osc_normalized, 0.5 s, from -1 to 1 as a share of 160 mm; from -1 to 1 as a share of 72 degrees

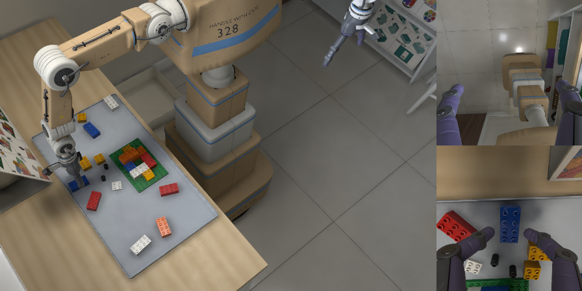R 37 -638 50, 0 1 -100, -100 7 0, 41, tips 0 -29 146, 0 28 147. L 383 142 485, 0 0 -100, 0 -100 0, 126, tips 0 75 146, 0 -74 147. Base. Camera 878 -799 1458, -39 38 -84, 62 78 6

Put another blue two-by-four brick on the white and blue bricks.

[0.001, -0.004, -0.006, 0.004, 0.001, 0.000, 0.35, 0.000, 0.000, 0.000, 0.000, 0.000, 0.000, 0.000, 0.000, 0.000, 0.000, 0.000, 0.000, -1.00, 0.000, 0.000, 0.000, 0.000, 0.000, 0.000, 0.000, 0.000, 0.000]
